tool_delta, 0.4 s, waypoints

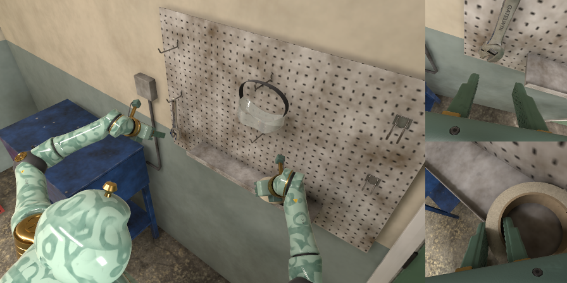R 167 801 682, -24 78 57, 96 12 23, 21. L -216 728 905, 49 66 57, 80 -7 -60, 46. Camera 1939, 0 65 76, 100 0 0

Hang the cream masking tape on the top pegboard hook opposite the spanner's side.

R505494488500500500480 L500500500
